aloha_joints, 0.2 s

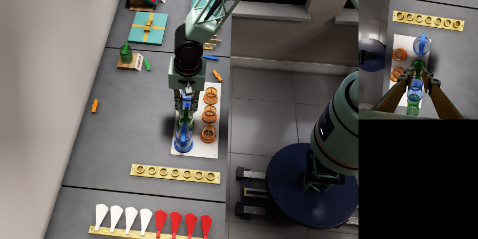R joints -6 37 117 0 25 -84, 697 65 934, 0 0 -100, 100 0 0, 29. Torso joints 159. Base. Camera 650 799 1979, 5 -55 -84, -99 -10 0
[-0.097, 0.647, 2.051, -0.002, 0.443, -1.470, 0.17, 0.159, 0.000, 0.000, 0.000]

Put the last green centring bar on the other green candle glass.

[-0.077, 0.619, 2.022, -0.002, 0.500, -1.510, 0.14, 0.159, 0.000, 0.000, 0.000]
